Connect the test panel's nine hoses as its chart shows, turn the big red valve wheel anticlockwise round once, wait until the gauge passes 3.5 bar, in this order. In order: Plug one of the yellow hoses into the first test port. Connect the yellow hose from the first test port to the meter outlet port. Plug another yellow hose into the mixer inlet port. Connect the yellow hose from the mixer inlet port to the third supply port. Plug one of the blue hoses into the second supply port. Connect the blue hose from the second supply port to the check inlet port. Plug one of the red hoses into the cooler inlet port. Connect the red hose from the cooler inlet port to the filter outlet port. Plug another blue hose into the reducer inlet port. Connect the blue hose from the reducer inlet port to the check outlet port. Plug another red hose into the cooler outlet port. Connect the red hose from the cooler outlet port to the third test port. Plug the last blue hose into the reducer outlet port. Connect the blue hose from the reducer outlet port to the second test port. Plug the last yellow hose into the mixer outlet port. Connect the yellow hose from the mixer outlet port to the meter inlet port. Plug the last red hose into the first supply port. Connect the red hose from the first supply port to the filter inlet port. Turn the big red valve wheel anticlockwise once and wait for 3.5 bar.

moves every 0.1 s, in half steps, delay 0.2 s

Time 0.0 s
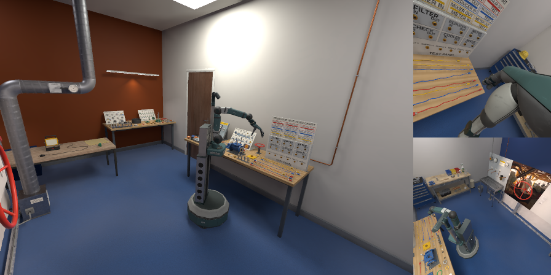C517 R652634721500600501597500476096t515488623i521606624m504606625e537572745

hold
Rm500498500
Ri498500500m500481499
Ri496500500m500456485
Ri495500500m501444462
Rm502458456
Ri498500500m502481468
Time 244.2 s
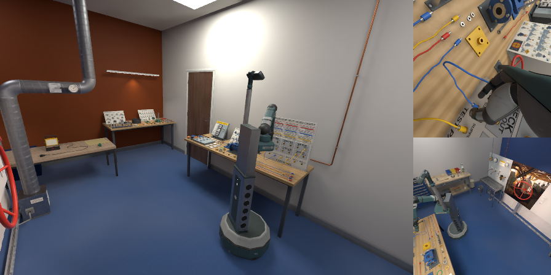C517 R719688765557581486465539585014t515526624i515567625m506544574e681555716

R536524388514544505500
R536524385514546505500
R536524385516548504500
R535526383514548503500
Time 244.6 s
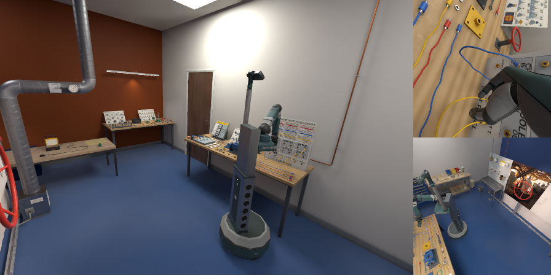C517 R726694741547586478494528596014t515526624i515567625m506544574e690554709

R536526382516548501500
R538524383516550501500
R538524383516552501500
R536526382517552500500
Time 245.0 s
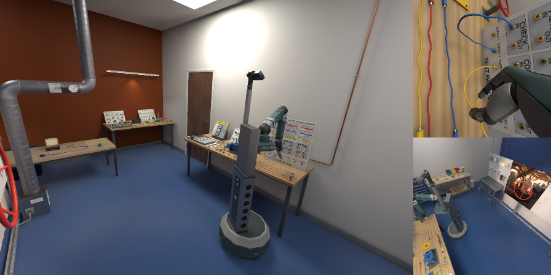C517 R732700716536590473529516594014t515526624i515567625m506544574e702558700

R536530382517552497500
R533540391514548497500
R523564422510534498500
R513584457504518499500
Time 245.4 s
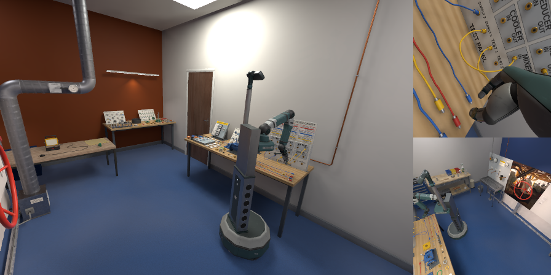C517 R739706692525593474564505577014t515526624i515567625m506544574e715565686

R507584481501506499500
R504570493
R500550497
R499532499
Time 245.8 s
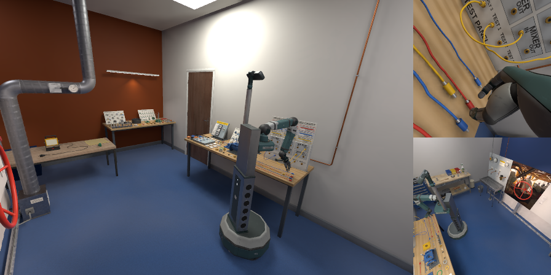C517 R742723684522594474573502568014t515526624i515567625m506544574e724582680

R500516500500500500500
hold
hold
hold
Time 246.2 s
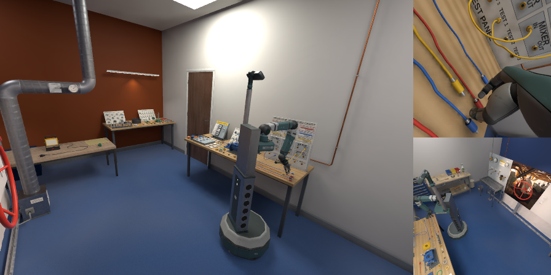C517 R742729684522594474573502568014t515526624i515567625m506544574e726590680

hold
R508502500500502500500
R518506498
R527510495500504500500
R534512494500506500500
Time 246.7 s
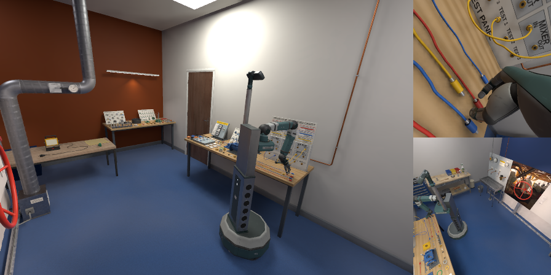C517 R743729684522594474573502568014t515526624i515567625m506544574e726591680

R537514494500506500500
R534516494500504500500
R523520497
R513522498500502500500
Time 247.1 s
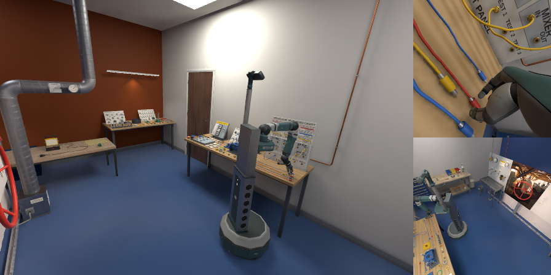C517 R750732682521594473576502565014t515526624i515567625m506544574e727592677

R506518500
R500512500
hold
R500502500
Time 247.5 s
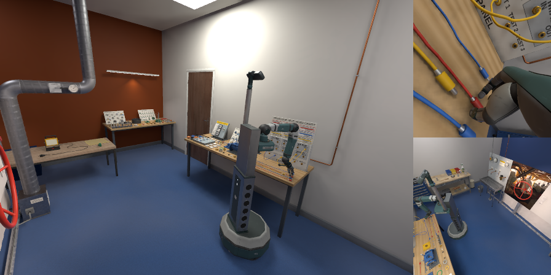C517 R753736682520594473576502565014t515526624i515567625m506544574e727597676

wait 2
Rt500505500i500495500
hold
Ri500495500
Rt500504500i501494500
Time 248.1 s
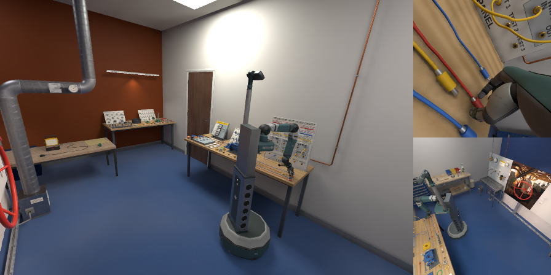C517 R753737682521594473576501565011t515528624i515566626m506544574e727597676

Rt500504500i501494500
Rt500504500i501493500
Rt500504500i501492499
Rt500504499i501492498m500500499
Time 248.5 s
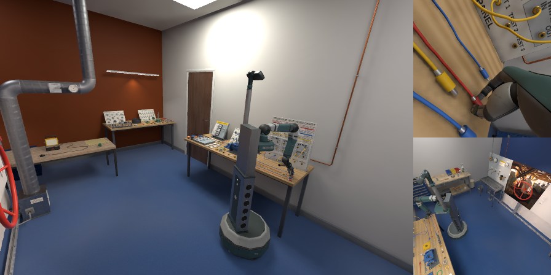C517 R753736682521594473576501565005t515533624i515562626m506544574e727597676

Rt501511496i502486495m500500497
Rt502519493i504480492
Rt502520492i504480491m501500497
Rt502521493i504479492m501500497
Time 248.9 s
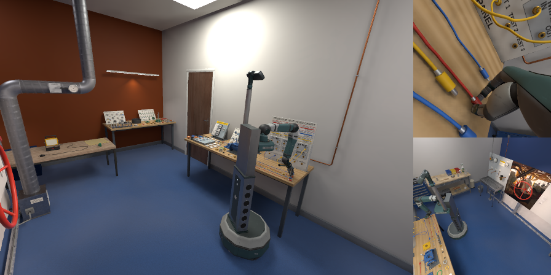C517 R753736682521594473576501565003t515534624i516559626m506544573e727597676

Rm500500497
Rt502520493m500500497
R496504499m500500497
hold
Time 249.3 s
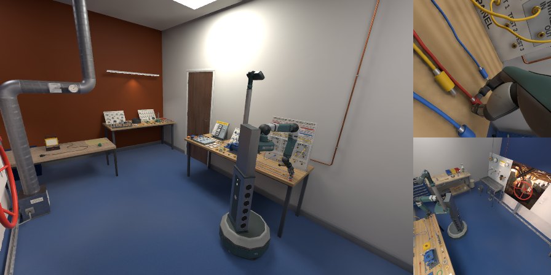C517 R753736682521594473576501565002t515534624i520558626m506544569e727597676

R497504500t505520493i499479491m500500497
R497500500
R499494499t506520492m500500497
R500480500t506517494i501483493
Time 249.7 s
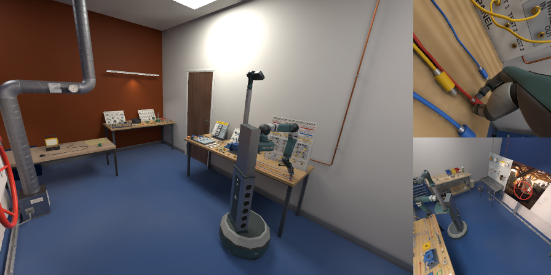C517 R753736682521594473576501565002t514534624i519558626m507544566e727597676

R500470500t504511496i500489496m500501498
R500464500t502510497i500491497
R500464497
R500478497
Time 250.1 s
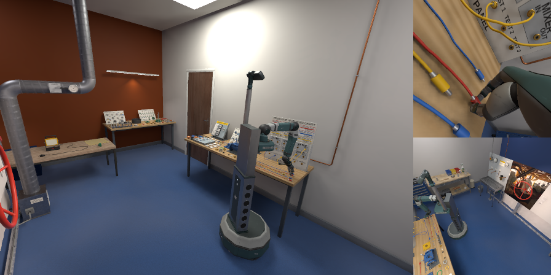C517 R753731682521594473576502565003t518533624i516558626m507545563e727593676

Rt499511497
R500500500
hold
hold
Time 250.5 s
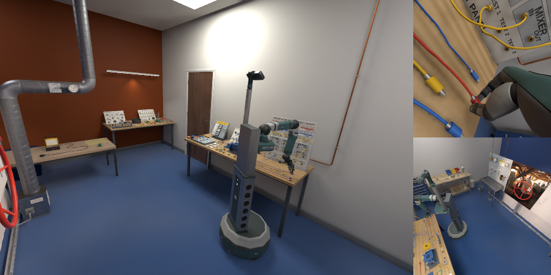C517 R753727682521594473576502565004t518533625i516559626m507545563e727588676

R499500501
R494496497
R486492486500502500500
R471482484
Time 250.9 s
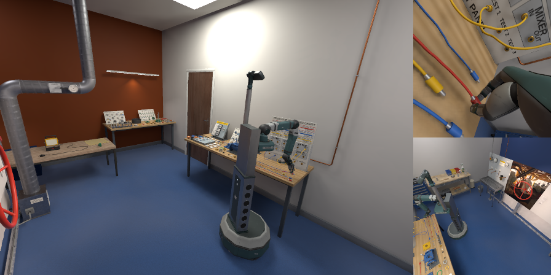C517 R753727682521594473576502565004t517533625i516559626m507545563e727588676

R456472488
R445464508500494500500
R433458538500484500500i502489497
R433454563499474501500t499514496i502487496
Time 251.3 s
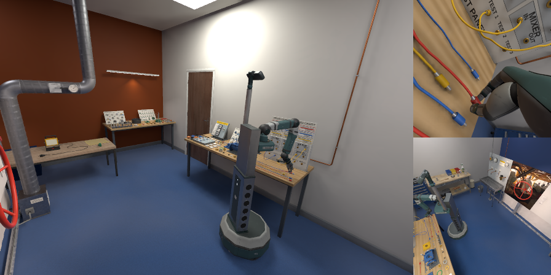C517 R745723680520594473577502564004t517533625i516559626m507545563e726585675

R441452579494466503500t500516495i503485495
R458452581489460503500t500517494i503483494
R480452581483456503500t500519493i503481493
R497454581477454503500t501521492i503479491
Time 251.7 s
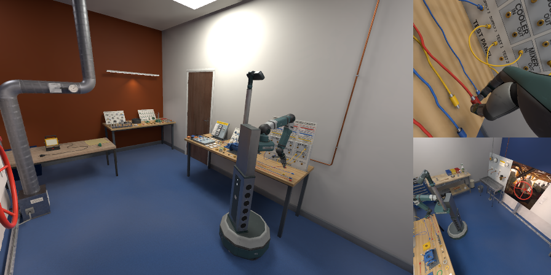C517 R732712693525593475561505579003t517534625i516559626m507545563e719575687

R507456579476452502500
R511456578476454502500
R513456576476454502500t501520493i504480492
R514456578476454502500
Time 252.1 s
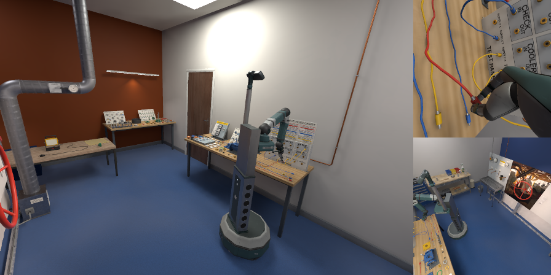C517 R732702710534589470530520593002t516534624i516558626m507545563e708561696

R513454579476454502500
R513454579477454500500
R513454576477454500500
R514452578479454502500t503520492
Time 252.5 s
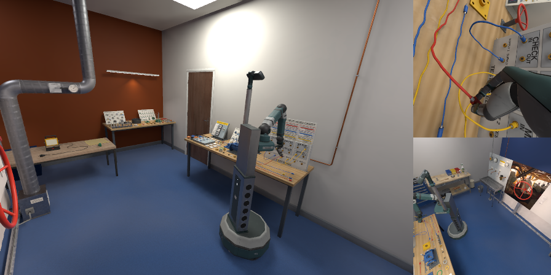C517 R736692726545583468497538593002t515534624i519558626m507545563e698552699

R513452579479454502500
R513452579479452502500
R516452579479452502500
R515470576480456503500t504520492
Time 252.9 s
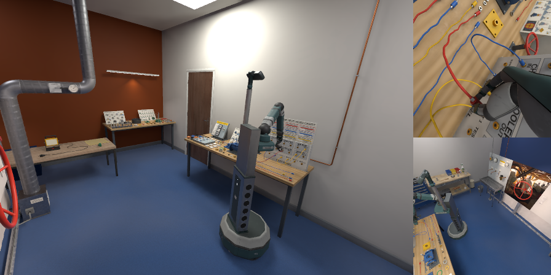C517 R739682743555579472465552578002t515535624i519559626m507545563e692549702

R514504566483460503500
R514544549489472503500
R513574529496486501500
R519576521t505520492
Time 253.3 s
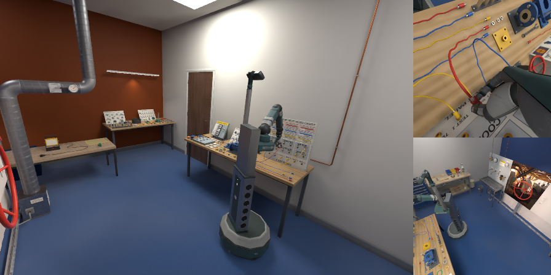C517 R743679759561577480442560555002t516535624i519559626m507545563e691554708

R529552525501502499500
R530530526
R522516521
R512508511
